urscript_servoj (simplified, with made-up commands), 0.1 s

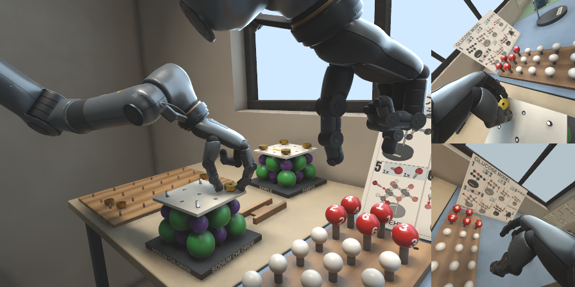R joints 47 111 -71 133 46 -48 86, 502 -399 244, 0 0 -100, 92 -40 0, 40, tips 17 8 124, 27 84 125, 6 44 75, -13 40 67. L joints 42 18 -63 98 20 -69 47, 527 -116 128, -1 0 -100, -85 53 1, 27, tips 17 -25 123, 25 -68 124, 6 -69 125, -13 -41 61. Torso joints 735. Base. Camera 174 -570 329, 57 80 -20, 80 -59 -8
right: servoj([0.8171, 1.9347, -1.2343, 2.3153, 0.8008, -0.8451, 1.5043])
right: rq_move(150)
right: set_thumb([0.017, 0.008, 0.124])
right: set_index([0.027, 0.084, 0.125])
right: set_middle([0.006, 0.044, 0.075])
right: set_ring([-0.013, 0.040, 0.067])
left: servoj([0.7378, 0.3191, -1.1024, 1.7024, 0.3562, -1.2105, 0.8134])
left: rq_move(183)
left: set_thumb([0.017, -0.025, 0.123])
left: set_index([0.025, -0.068, 0.124])
left: set_middle([0.006, -0.069, 0.125])
left: set_ring([-0.013, -0.041, 0.061])
set_torso([0.735])
set_base([0.000, 0.000, 0.0000])

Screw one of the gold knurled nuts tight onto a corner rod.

right: servoj([0.8168, 1.9340, -1.2345, 2.3144, 0.8001, -0.8444, 1.5044])
right: set_ring([-0.013, 0.041, 0.067])
left: servoj([0.6961, 0.1482, -1.0991, 1.5934, 0.0813, -1.4876, 1.2304])
left: rq_move(203)
left: set_thumb([0.017, -0.028, 0.123])
left: set_index([0.025, -0.064, 0.124])
left: set_middle([0.006, -0.064, 0.124])
left: set_ring([-0.013, -0.040, 0.067])
set_base([0.000, 0.000, 0.0002])
